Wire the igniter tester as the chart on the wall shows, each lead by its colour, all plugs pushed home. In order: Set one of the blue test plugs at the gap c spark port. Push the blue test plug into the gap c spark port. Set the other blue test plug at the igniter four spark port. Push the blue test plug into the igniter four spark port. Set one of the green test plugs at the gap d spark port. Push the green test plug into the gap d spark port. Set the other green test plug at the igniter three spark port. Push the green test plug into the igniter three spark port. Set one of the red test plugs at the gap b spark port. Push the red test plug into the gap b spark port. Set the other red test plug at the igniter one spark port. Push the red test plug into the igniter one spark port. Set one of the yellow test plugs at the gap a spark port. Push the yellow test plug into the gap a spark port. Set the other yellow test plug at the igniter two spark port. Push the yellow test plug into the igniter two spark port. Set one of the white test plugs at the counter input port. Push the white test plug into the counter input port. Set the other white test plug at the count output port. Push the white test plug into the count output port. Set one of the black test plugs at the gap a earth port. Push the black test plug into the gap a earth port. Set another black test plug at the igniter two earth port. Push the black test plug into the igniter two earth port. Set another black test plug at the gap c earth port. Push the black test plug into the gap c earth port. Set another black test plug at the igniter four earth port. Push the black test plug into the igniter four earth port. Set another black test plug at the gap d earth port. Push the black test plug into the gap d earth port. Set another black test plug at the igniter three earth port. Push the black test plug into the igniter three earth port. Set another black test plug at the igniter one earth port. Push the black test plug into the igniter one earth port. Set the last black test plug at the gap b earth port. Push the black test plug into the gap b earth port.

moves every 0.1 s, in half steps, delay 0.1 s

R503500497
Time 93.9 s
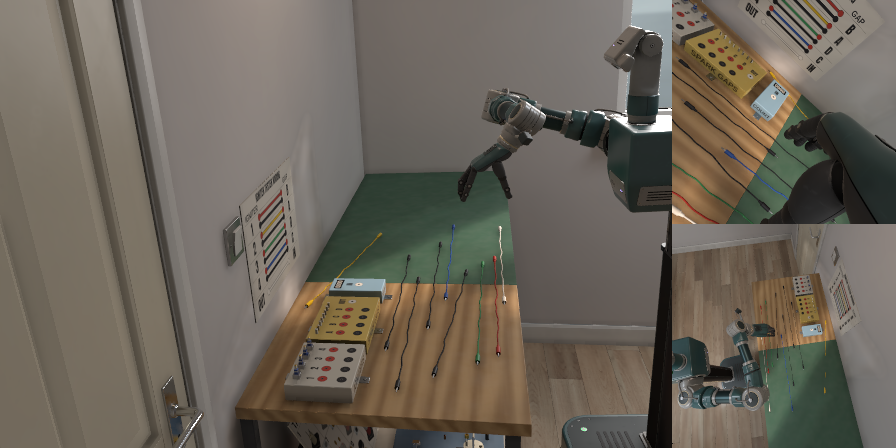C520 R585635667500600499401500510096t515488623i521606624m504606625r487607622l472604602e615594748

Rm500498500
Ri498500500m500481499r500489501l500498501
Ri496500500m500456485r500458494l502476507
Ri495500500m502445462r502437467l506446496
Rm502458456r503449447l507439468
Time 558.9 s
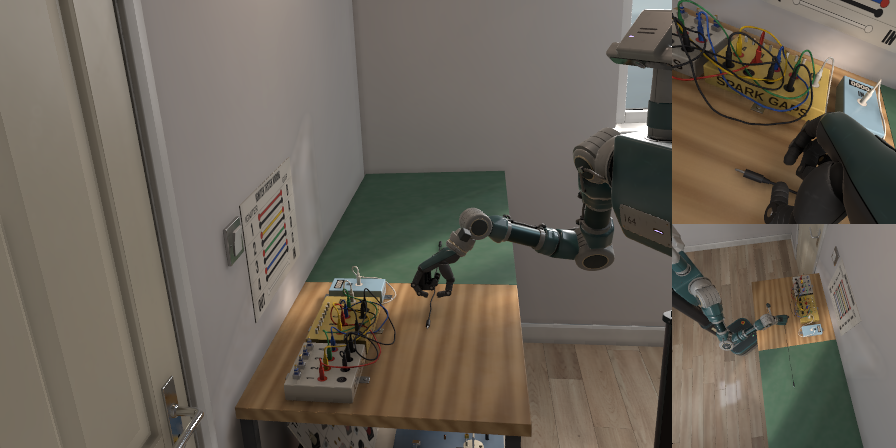C520 R542694632492594467403500524010t518529606i518564608m507543574r490540566l478539560e651671648

R483546478500492500500
R489544483500494500500
R493540486500496500500
R496532489
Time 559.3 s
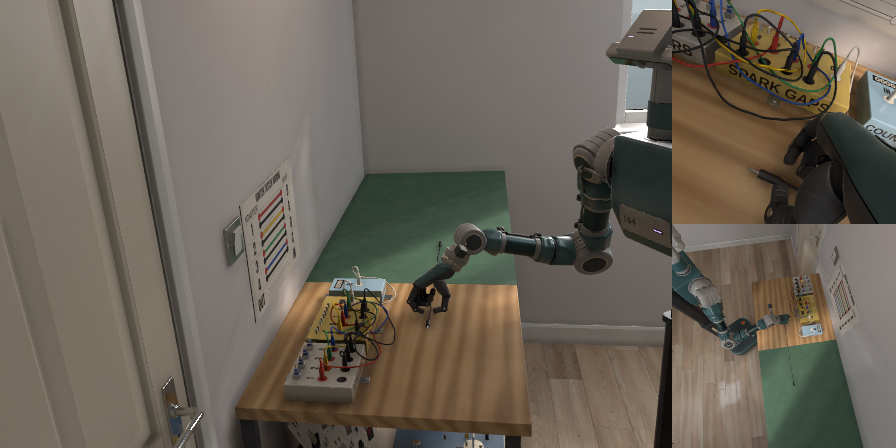C520 R540702629494594467402501520010t518529606i518564608m507543574r490540566l478539560e649673646

R497526493
R498522494
R499516496
hold
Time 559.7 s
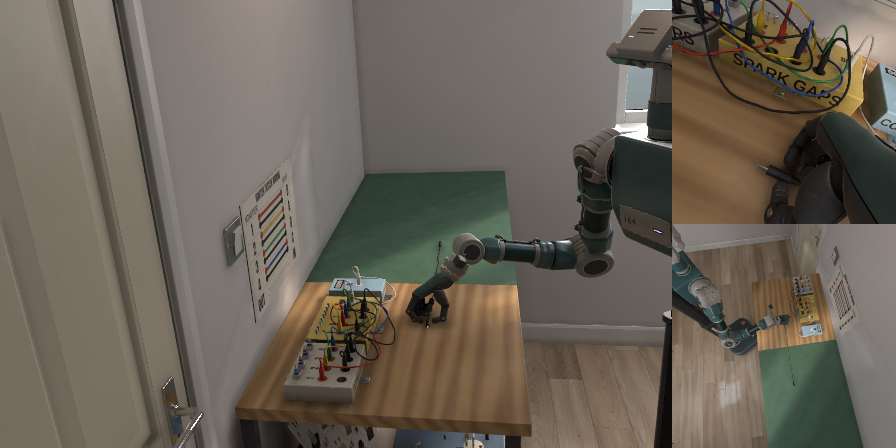C520 R539707628493594467402500520010t518529606i518564608m507543574r490540566l478539560e649674644

hold
hold
hold
hold
R502502499
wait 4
Rt500505500i501495500
hold
hold
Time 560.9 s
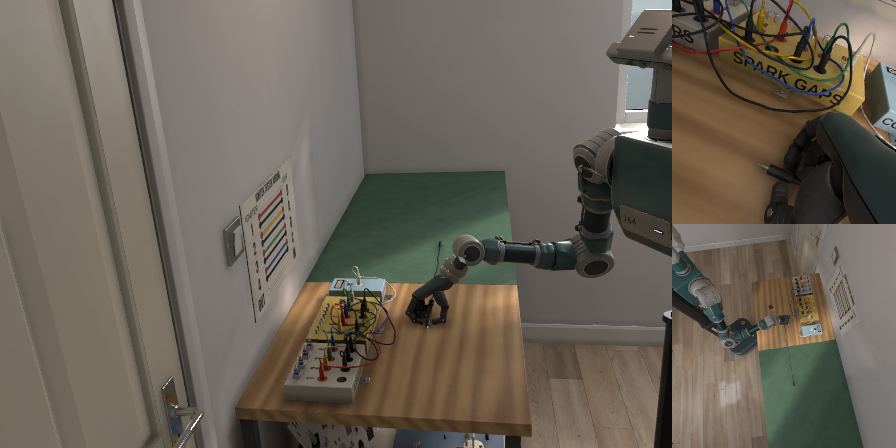C520 R539708628493594467402500520005t518532606i518561608m507543574r490540566l478539560e649674644

Ri500495500
R501502497
Rt499502500i500495500
Rt499499500i500499500
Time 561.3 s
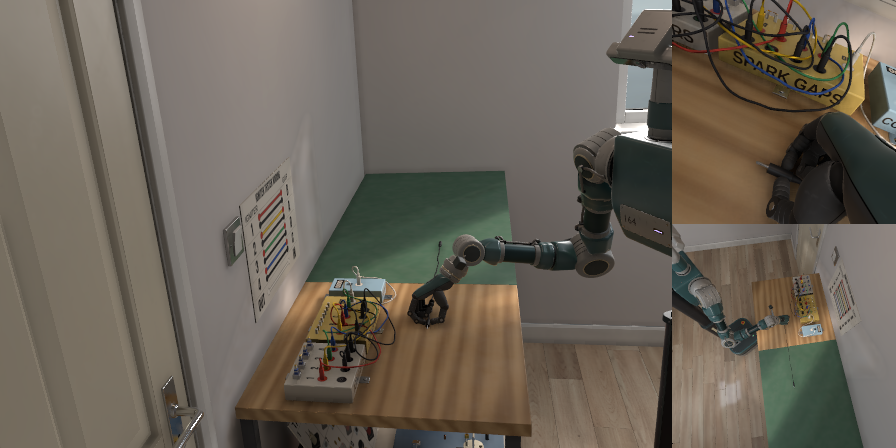C520 R539708628493594467402500520001t518534606i518557608m507543574r490540566l478539560e649674644

Rt500501499i501498499m500500499r500500499l501500499
Rt500504498i501496498m500500497r500500497l501500497
Rt501505498i501496498
Rt500505498i500495498m500500497r500500497
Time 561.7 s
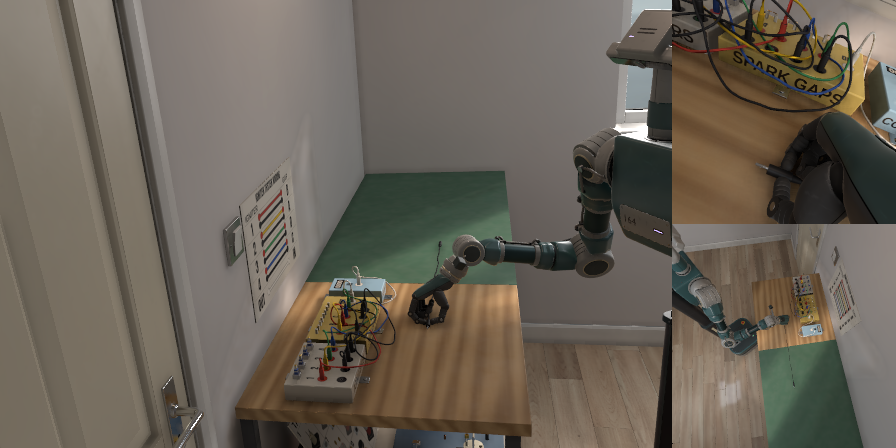C520 R539708628493594467402500520000t518534606i519556607m507543572r490540564l479539558e649674644

Rt500506498i500495498m500500497r500500497l501500498
Rm500500497l501500498
Ri501495498m500500497r500500497l500500498
Rm500500497r500500497l500500498
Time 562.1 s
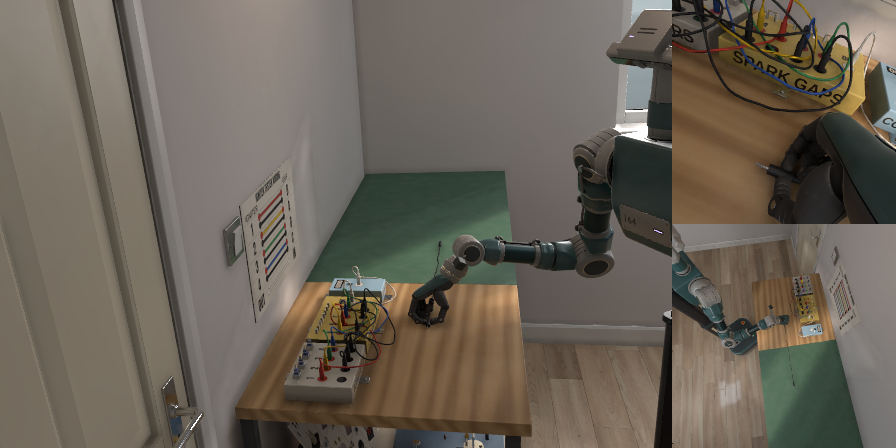C520 R539708628493594467402500520000t518535606i519556607m507543568r490540561l479539555e649674644

R502496499t501507497i501493497m500500497l500500498
R502488499m500500497r500501497l500501498
R501474497t501506497i501494497m500500497l500501498
R500462496503498501500t501504498i501496498m500501498
